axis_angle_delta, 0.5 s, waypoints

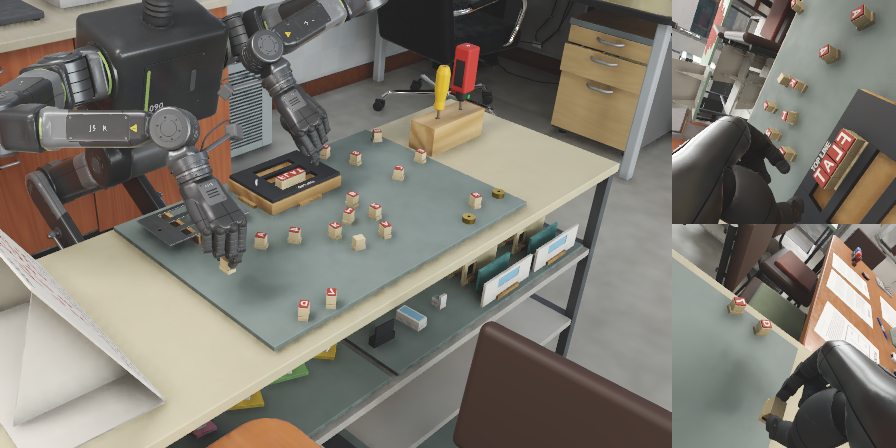R 650 -261 80, 1 0 -100, 100 -3 1, 6, tips 15 31 124, 16 60 125, 7 44 69, -10 40 61, -21 40 55. L 486 75 96, 8 35 -93, -97 25 1, 14, tips 15 -26 124, 15 -68 125, 7 -43 72, -10 -40 64, -22 -40 57. Base. Camera 1498 -897 793, -59 62 -52, 70 71 4

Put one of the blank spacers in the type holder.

right position: -5.4 10.7 0.1; rotation: -0.23 0.97 0.08 0.6; gripper: 0.0; thumb: 0.1 1.5 -0.5; index: 0.2 -1.4 -0.5; middle: 0.0 0.0 -0.6; ring: 0.0 0.1 -0.4; little: 0.0 0.1 -0.3
left position: 2.5 6.3 -0.1; rotation: -0.14 0.10 -0.99 43.8; gripper: 1.4; thumb: 0.0 0.0 0.0; index: 0.0 0.1 0.0; middle: -0.1 0.0 0.2; ring: 0.0 0.0 0.2; little: 0.1 0.0 0.3
base: 0.0 0.0 0.0
